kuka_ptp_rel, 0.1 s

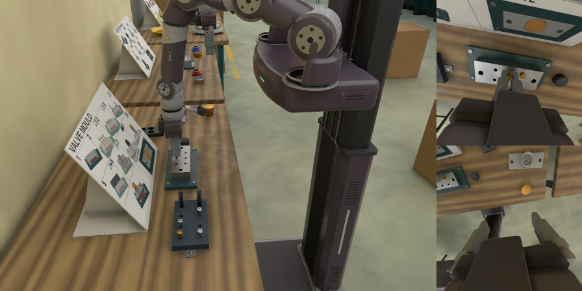R joints 29 1 20 132 0 27 -29, 276 -308 317, 0 0 -100, 0 -100 0, 94. L joints -28 63 10 96 0 11 27, 407 5 72, 0 0 -100, -2 -100 0, 12. Torso joints 847. Base. Camera 337 967 658, -6 -86 -51, -100 8 -2

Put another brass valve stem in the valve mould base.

L: PTP_REL {A1 0.00, A2 0.40, A3 0.05, A4 -0.33, A5 0.01, A6 -0.12, A7 0.00}
L: GRIP(0.0)
